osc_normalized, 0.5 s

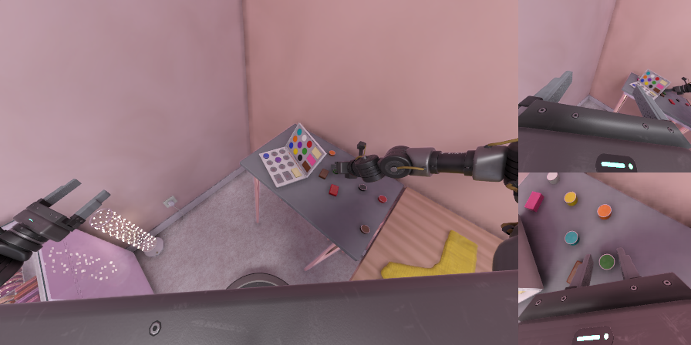R 603 -395 41, 66 0 -75, 0 -100 0, 44. L 391 435 255, 91 -41 -7, -40 -91 9, 110. Camera 125 -4 646, 61 -3 -79, -6 -100 0

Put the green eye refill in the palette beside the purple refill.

[0.003, 0.001, -0.089, -0.003, 0.003, 0.005, 0.20, 0.000, 0.000, 0.000, 0.000, 0.000, 0.000, -1.00]
